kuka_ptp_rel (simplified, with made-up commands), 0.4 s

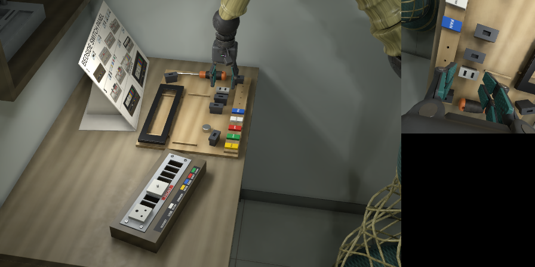R joints 145 22 -47 117 29 -27 46, 446 -671 860, 1 0 -100, 85 -52 0, 58. Torso joints 584. Base. Camera 1052 650 1868, -28 -70 -65, -93 36 0

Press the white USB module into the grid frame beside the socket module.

PTP_REL {A1 -0.33, A2 0.31, A3 0.35, A4 -0.05, A5 0.12, A6 0.43, A7 -0.02}
